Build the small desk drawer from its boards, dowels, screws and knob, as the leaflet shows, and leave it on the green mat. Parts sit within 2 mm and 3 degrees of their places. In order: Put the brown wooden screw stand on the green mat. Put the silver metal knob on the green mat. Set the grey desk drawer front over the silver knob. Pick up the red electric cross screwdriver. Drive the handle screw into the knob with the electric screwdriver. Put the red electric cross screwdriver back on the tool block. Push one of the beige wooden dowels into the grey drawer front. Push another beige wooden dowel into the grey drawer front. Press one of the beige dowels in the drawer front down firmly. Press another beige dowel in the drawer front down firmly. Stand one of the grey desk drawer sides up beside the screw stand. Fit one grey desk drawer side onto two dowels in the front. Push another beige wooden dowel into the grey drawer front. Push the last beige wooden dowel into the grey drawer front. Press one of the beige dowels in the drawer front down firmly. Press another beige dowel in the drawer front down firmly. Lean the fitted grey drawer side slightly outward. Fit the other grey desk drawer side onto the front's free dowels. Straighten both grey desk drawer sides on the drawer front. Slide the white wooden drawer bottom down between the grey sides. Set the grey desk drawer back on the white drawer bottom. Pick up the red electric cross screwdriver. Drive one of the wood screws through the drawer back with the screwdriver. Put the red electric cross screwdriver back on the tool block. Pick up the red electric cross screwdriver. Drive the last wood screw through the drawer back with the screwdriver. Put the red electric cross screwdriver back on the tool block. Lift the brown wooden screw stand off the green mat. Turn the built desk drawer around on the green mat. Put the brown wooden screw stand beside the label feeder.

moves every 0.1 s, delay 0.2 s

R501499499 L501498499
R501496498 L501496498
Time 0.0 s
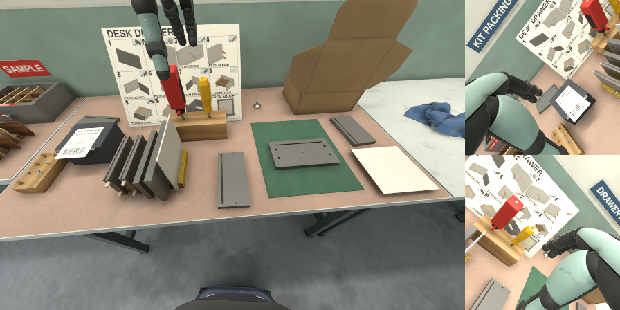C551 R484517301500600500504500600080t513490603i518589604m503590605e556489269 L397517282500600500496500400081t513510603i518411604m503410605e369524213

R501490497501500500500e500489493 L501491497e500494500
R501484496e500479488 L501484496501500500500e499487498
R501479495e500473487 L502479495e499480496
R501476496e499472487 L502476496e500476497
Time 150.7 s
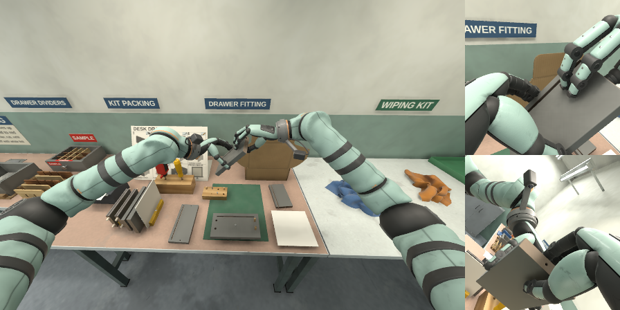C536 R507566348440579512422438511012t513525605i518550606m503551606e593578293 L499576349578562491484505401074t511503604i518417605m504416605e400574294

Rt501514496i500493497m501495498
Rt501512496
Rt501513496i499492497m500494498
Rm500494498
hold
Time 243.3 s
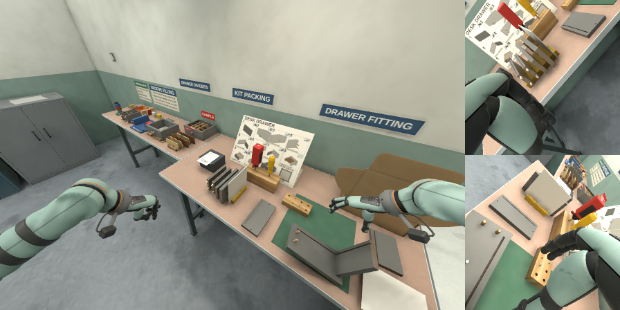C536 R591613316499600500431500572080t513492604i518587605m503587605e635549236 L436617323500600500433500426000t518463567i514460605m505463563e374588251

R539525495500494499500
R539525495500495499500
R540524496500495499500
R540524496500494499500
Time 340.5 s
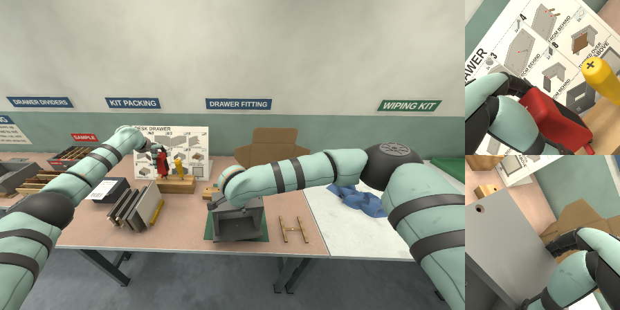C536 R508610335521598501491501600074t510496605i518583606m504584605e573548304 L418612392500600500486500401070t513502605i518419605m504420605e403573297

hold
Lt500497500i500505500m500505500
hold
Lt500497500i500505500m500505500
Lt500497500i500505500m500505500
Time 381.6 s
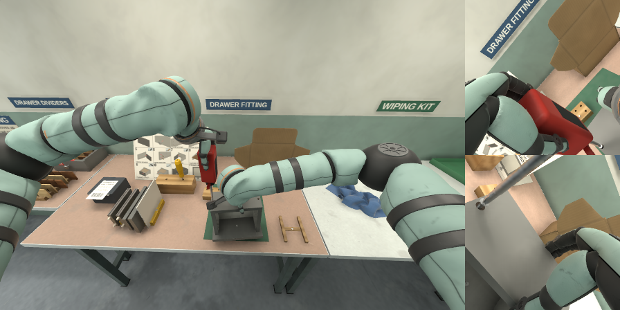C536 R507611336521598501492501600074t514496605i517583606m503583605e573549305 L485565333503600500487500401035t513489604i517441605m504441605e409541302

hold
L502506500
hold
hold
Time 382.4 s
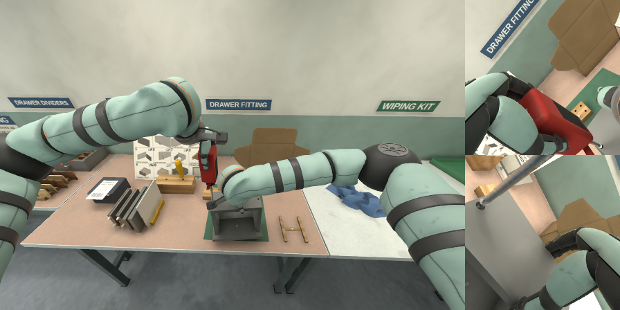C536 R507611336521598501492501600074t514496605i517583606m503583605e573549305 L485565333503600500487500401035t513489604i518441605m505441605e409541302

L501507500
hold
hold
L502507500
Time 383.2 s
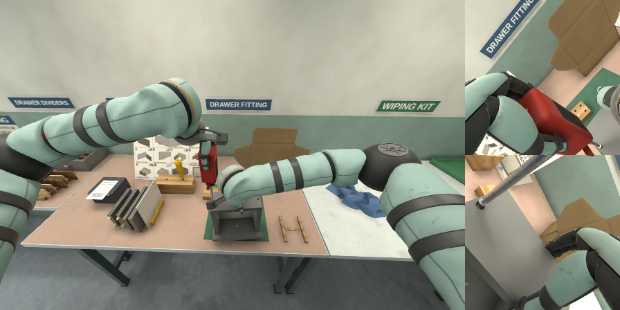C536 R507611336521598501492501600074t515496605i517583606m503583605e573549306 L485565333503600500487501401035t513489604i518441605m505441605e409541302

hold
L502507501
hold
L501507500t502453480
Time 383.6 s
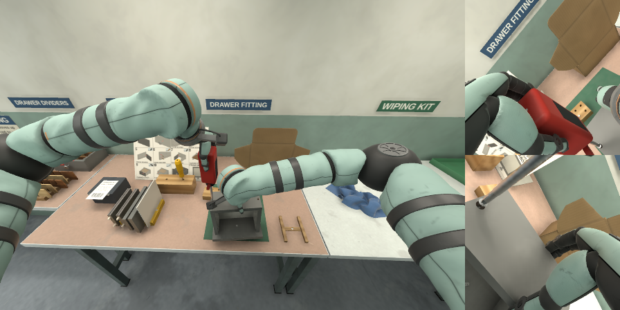C536 R507611336521598501492501600074t515496605i517583606m503583605e573549306 L485565333503600500487501401035t513489604i518441605m505441605e408541302

L501507500
hold
hold
hold
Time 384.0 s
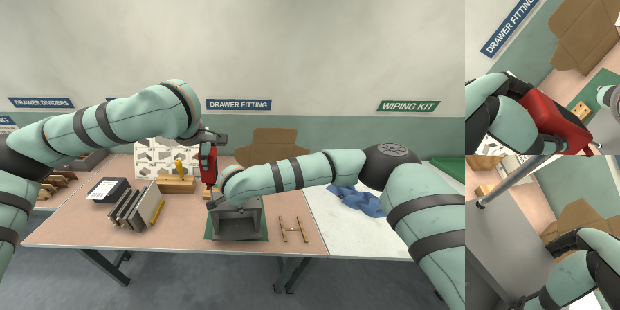C536 R507611336521598501492501600074t515496605i517583606m503583605e573549306 L485566333503600500487501401035t513489604i518441605m505441605e408541302

hold
hold
hold
hold
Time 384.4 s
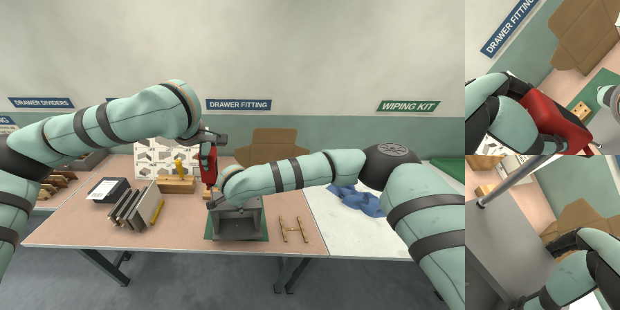C536 R507611336521598501492501600074t515496605i517583606m503583605e573549306 L485566333503600500487501401035t513489604i518441605m505441605e408541302

hold
hold
hold
hold
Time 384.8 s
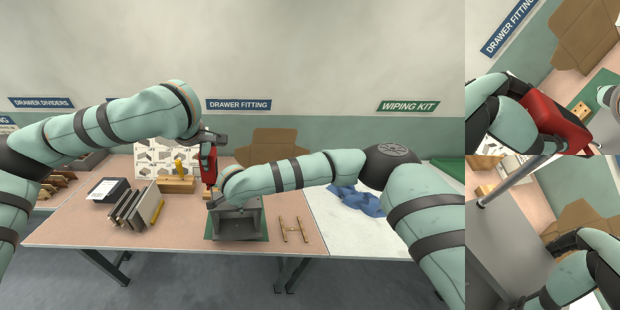C536 R507611336521598501492501600074t515496605i517583606m503583605e573549306 L485566333503600500487501401035t513489604i518441605m505441605e408541302

hold
hold
hold
hold
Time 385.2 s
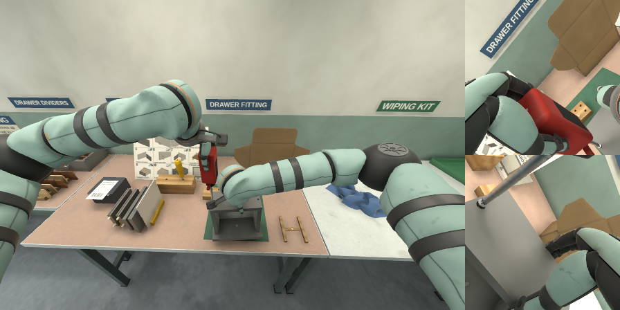C536 R507611336521598501492501600074t515496605i517583606m503583605e573549305 L485566333503600500487501401035t513489604i518441605m505441605e408541302

hold
hold
hold
hold
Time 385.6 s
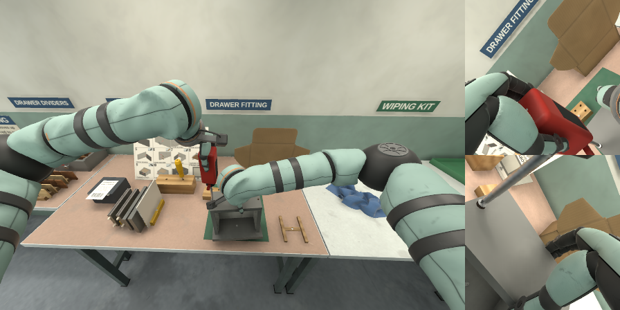C536 R507611336521598501492501600074t515496605i517583606m503583605e573549305 L485566333503600500487501401035t513489604i518441605m505441605e408541302

hold
hold
hold
hold
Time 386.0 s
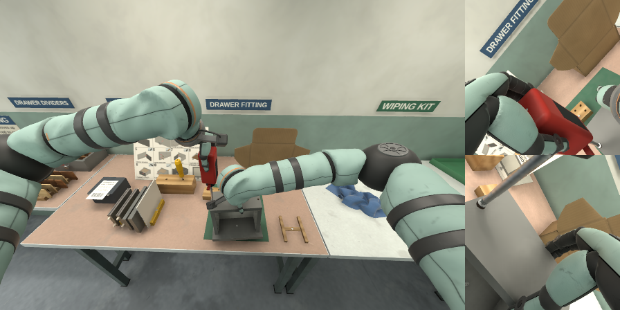C536 R507611336521598501492501600074t515496605i517583606m503583605e573549305 L485566333503600500487501401035t514489604i518441605m505441605e408541302

hold
hold
hold
hold
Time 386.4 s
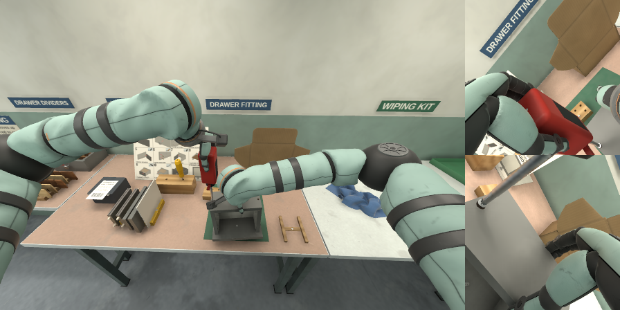C536 R507611336521598501492501600074t515496605i517583606m503583605e573549305 L485566333503600500487501401035t514489604i518441605m505441605e408541302

hold
hold
Lt503453480m499515495
hold
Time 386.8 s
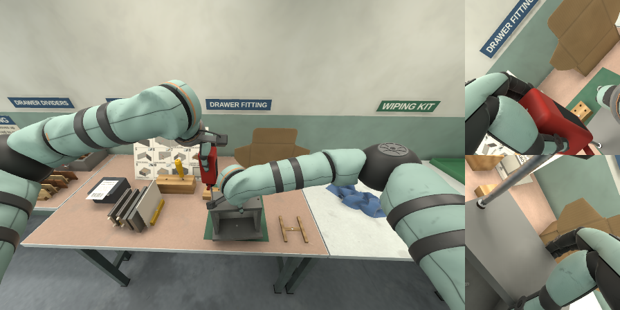C536 R507611336521598501492501600074t515496605i517583606m503583605e573549305 L485566333503600500487501401035t514489604i518441605m505441605e408541302

hold
hold
hold
Lt498453480
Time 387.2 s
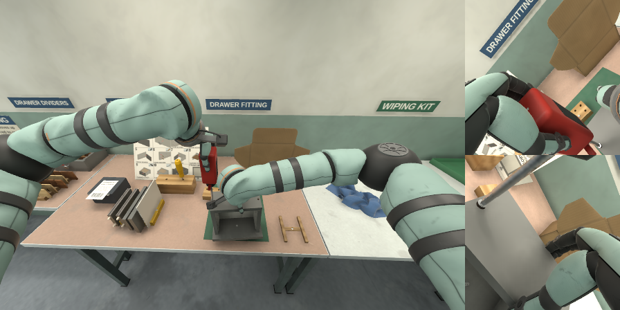C536 R507611336521598501492501600074t515496605i517583606m503583605e573549305 L485566333503600500487501401035t517489605i518441605m503442605e408541302

hold
hold
hold
hold
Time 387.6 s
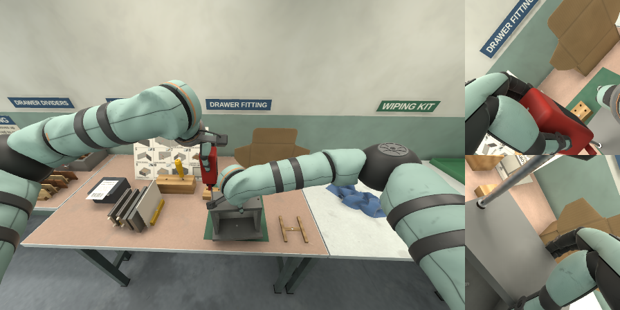C536 R507611336521598501492501600074t515496605i517583606m503583605e573549305 L485566333503600500487501401035t517489605i518441605m503442605e408541302

hold
Lt497453480
L502507500
L502508500
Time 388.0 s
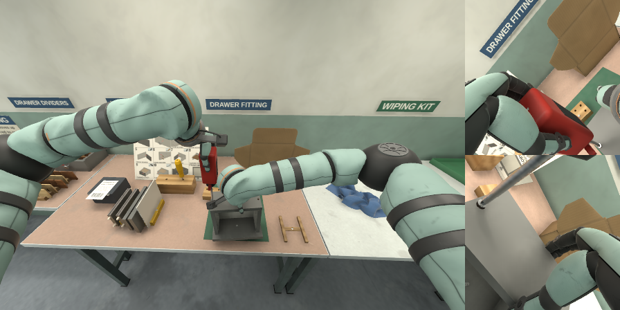C536 R507611336521598501492501600074t515496605i517583606m503583605e573549305 L485566333503600500487501401035t517489605i518441605m503442605e408541302

L501509500
L501509500
Lt503453479i499531486m501515494
L502510501
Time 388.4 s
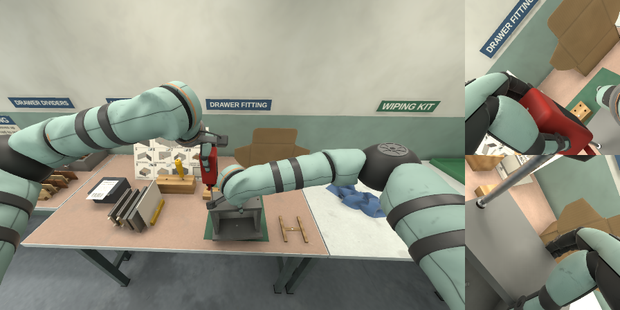C536 R507611336521598501492501600074t516496605i517583606m503583605e573549306 L485566333503600500487501401035t516489605i518441605m503442605e409542302

hold
L502509500498501501500
L502510500
hold
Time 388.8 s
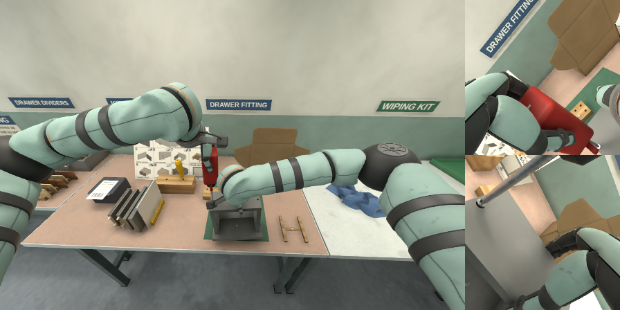C536 R507610336521598500492501600074t517496605i517583606m503582605e573549306 L485567333503600501487501401033t524488604i515441605m503444604e409542302

hold
hold
L502510500
hold
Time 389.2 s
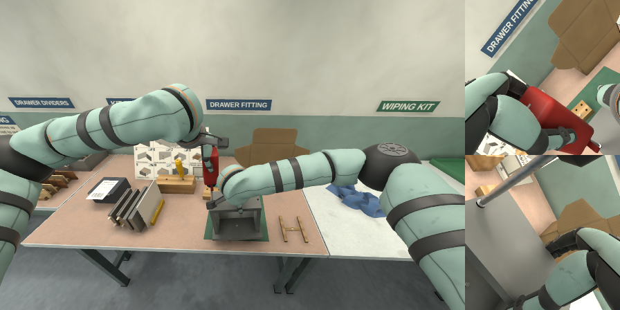C536 R507610336521598501492501600074t517496605i517583606m503582605e573549306 L485567333502600501488501401033t525488604i515441605m503444603e409542303

hold
L503510500
hold
hold
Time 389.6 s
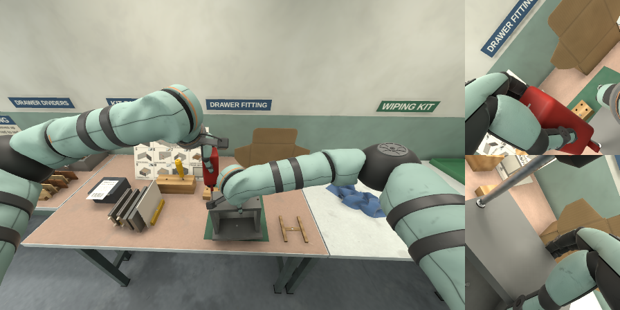C536 R507610336521598501492501600074t518496605i517583606m503582605e573549306 L485567333502600501488502401033t526488604i515441605m503444603e409542303

hold
L502510500
hold
hold
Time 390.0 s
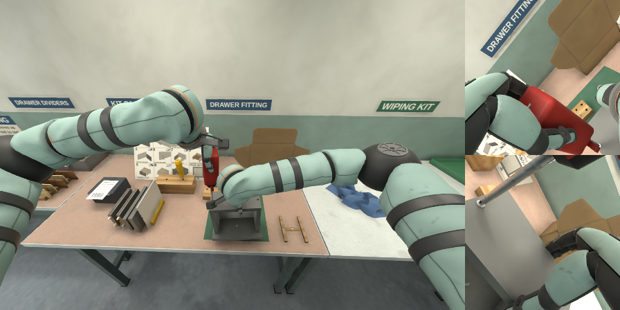C536 R507610336521598500492501600074t518496605i517583606m503582605e573549306 L485567333502600501488502401033t526488604i515441605m503444603e409542303

L503510500
hold
hold
L503507500
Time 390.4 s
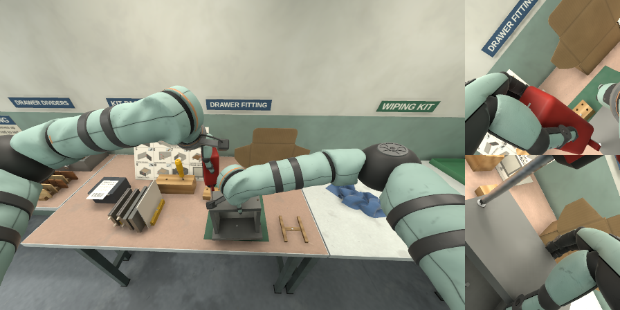C536 R507610336521598500492501600074t519496605i517583606m503582605e573549306 L485568333502600502488502401032t527487603i515441605m503444603e409542303

L503504500
L503501500
L502497500
L501494500t494455480
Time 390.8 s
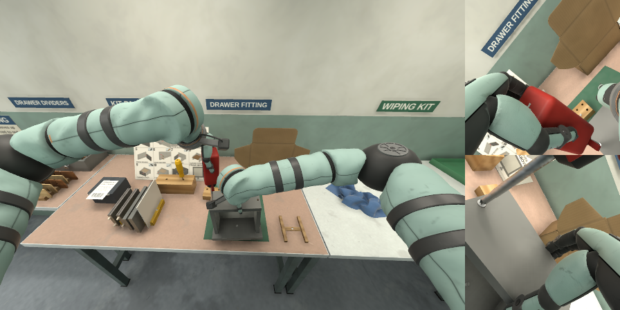C536 R507610336521598500492501600074t518496605i517583606m503582605e573549306 L485567333502600502488502401032t527487603i515441605m503444604e409541302

L501490499
L500486499
L500483499
L500483500
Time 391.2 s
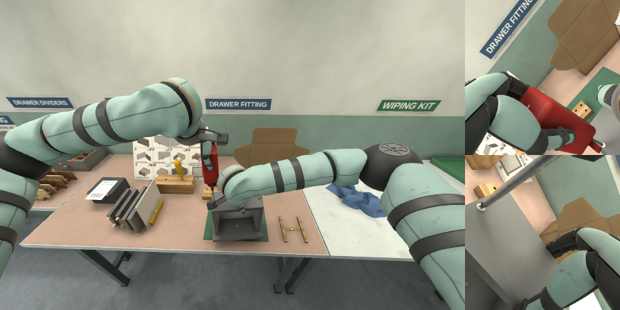C536 R508611335521598501492501600074t511496605i517583606m503583605e573549305 L485565332502600500487500401033t524487604i516440605m503443604e408539301

L500485500
L500489500
L500493500
L500496500t497455480m501514494
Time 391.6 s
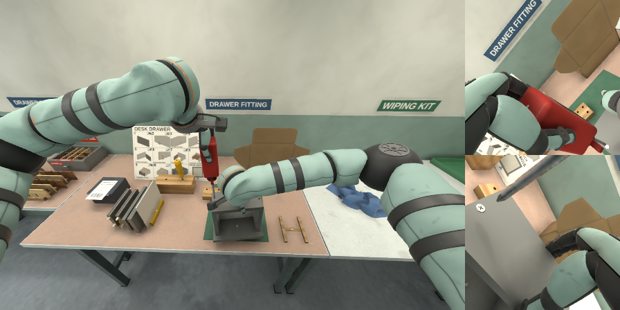C536 R508611335522598501491501600074t511496605i517583606m503583605e573549305 L485558332503600499486499401033t524487604i516440605m503443604e409535300

hold
hold
hold
hold
L501499500t498455480
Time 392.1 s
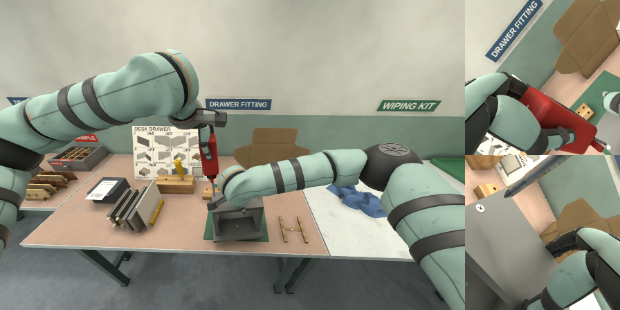C536 R508611335522598501491501600074t510496605i517583606m503583605e573549305 L485557332502600499486499401033t525487604i516440605m504443604e409534300

hold
hold
hold
L499505510
L499513521e503523507
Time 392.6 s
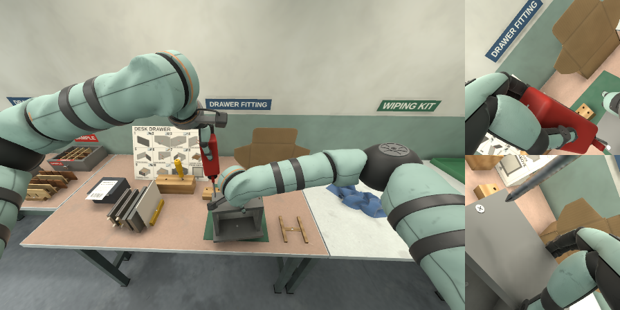C536 R508611335522598501491501600074t510496605i517583606m503583605e573549305 L485557332502600499486499401033t526487604i516441605m504444604e409534300

L499520531e506530509
L499525538501500500500
L498530540501500501500
L498532539501500501500
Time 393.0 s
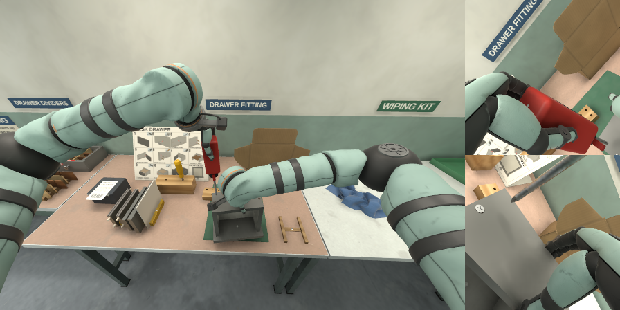C536 R508611336522598501491500600074t510496605i517583606m503583605e573549305 L484563341502600499486499401033t527487604i516441605m504444604e411542303

L499544536t490456482
L500554535
L502551535503500502500t486456483
L501539531
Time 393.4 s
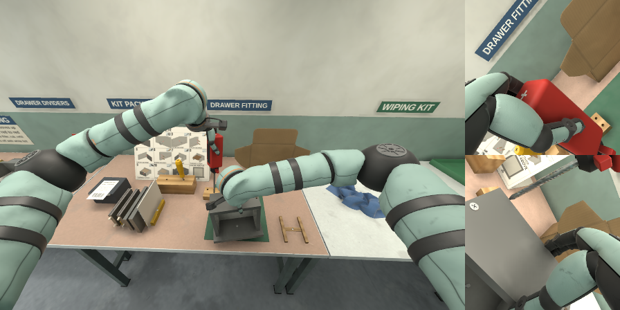C536 R507611336522598501491501600074t513497605i519584605m504584605e573549306 L484575358503600497486498401028t536486602i515443604m504449602e416554307

L498535525
L497531519502500500500t493455482m500512495
L498524512
L500518505t494455482
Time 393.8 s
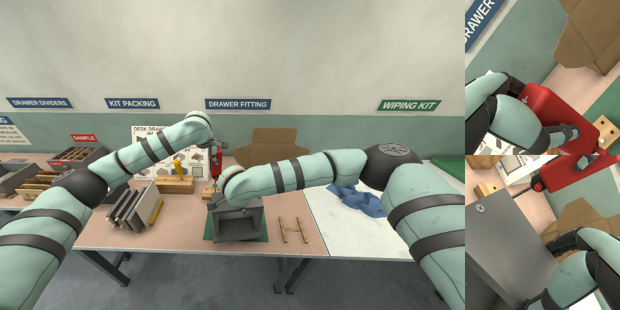C536 R507611335521598501491501600074t509497605i518584605m503584605e572549304 L483595371501600499486499401031t530488603i515442605m504446603e419566306

L501509501
hold
L501498500t494456482
hold
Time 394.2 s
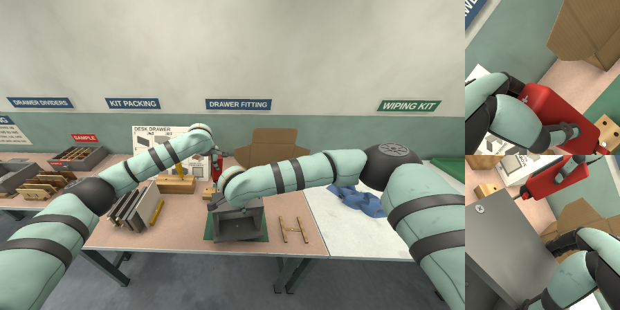C536 R508611335522598501491501600074t509497605i518584605m503584605e573549304 L483604375501600500486500401030t532487603i515442605m503447603e421571305

L500496500
L500486499
L498476499
L487471497501501500500
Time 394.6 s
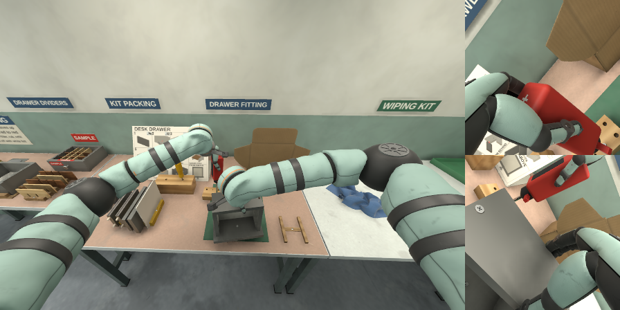C536 R508611335522598501491501600074t509497605i518584605m503584605e573549304 L483603375501600500486500401029t535486602i515442605m503448603e421570306

L474471494502502500500
L463477492502503499500
L456485490502503498500
L454490490502504499500t492457482
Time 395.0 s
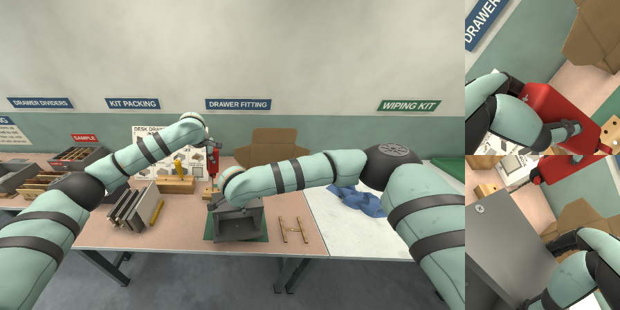C536 R507611335521598501491501600074t509497605i518584605m503584605e572549304 L477592374501600502485502401028t535486602i515442605m503448603e415566305

L454491491502504499500
L454491493501503499500
L455492498502503499500
L456496508502503499500
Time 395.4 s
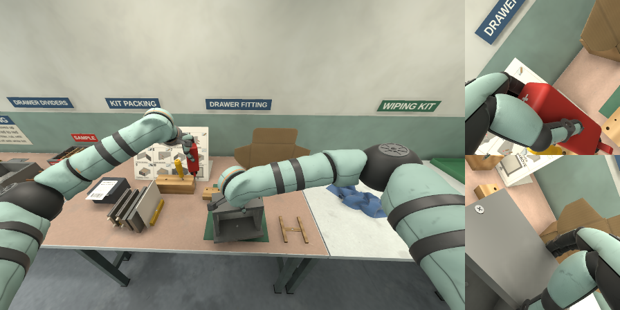C536 R508611335522598501491501600074t509497605i518584605m503584605e573549304 L458588370503600506479507402028t536486602i515443605m503449603e399565296

L459500517502503499500
L462503525502504499500
L465504529503504499500
L467505530503503499500
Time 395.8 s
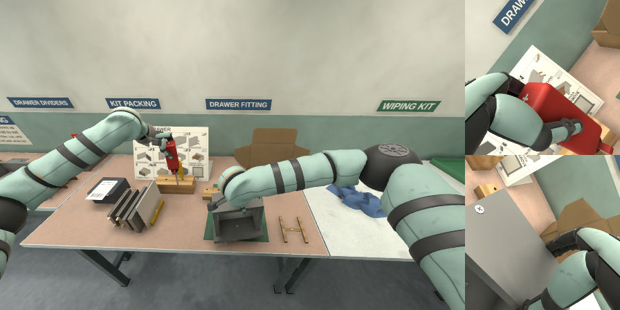C536 R508611335522598501491501600074t509497605i518584605m503584605e573549305 L438586373506599509475510404028t536486602i515443605m503449603e390565289

L467505530503503499500
L470506527503503499500
L476507522
L486509513501501500500t492457482i502529487
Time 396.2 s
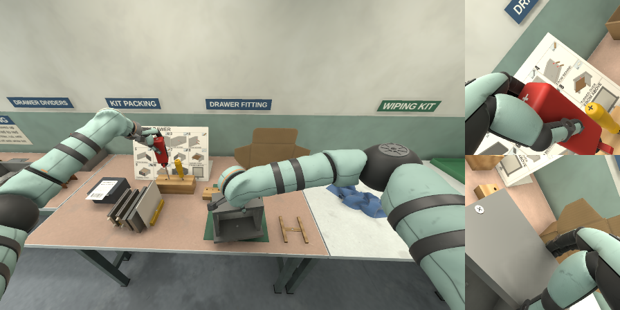C536 R508611335522598501491501600074t508497605i518584605m503584605e573549304 L423589387508599512469514406028t536486602i515443605m503449603e393567291

L495510505
L500507501
hold
hold
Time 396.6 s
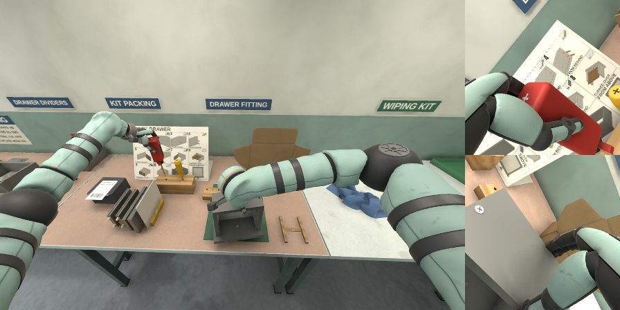C536 R508611335522598501491501600074t508497605i518584605m503584605e573549304 L415594393510599513467516407026t538485602i514443605m503450603e398568295

hold
hold
hold
L502496499t489459484i503528488
hold
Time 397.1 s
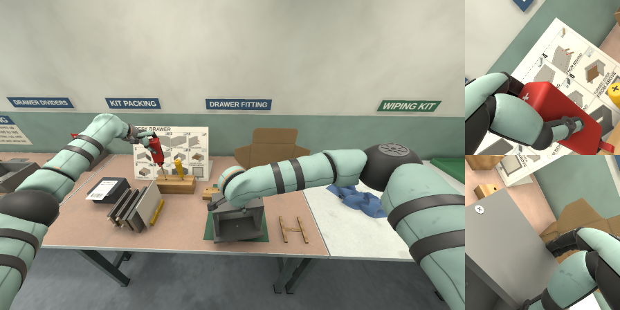C536 R508611335522598501491501600074t508497605i518584605m503584605e573549304 L415595393509599514468516407026t538485602i514443605m503450603e398569295

hold
hold
L500502502
L500506503
L501505502
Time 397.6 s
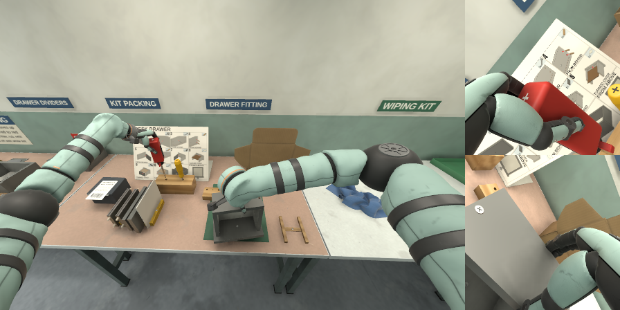C536 R508611335522598501491501600074t508497605i518584605m503584605e573549304 L415595393509599514468516407026t538485602i514444604m503450603e398568295

L501503500
L501503499
L501506499
L501511499
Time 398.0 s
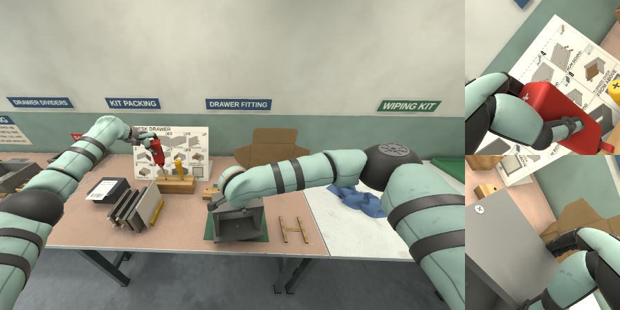C536 R508611335522598501491501600074t508497605i518584605m503584605e573549304 L415598394509599514468516407026t538485602i514444604m503450603e400569295

L501516499
L501520499
L501520499
L500517499
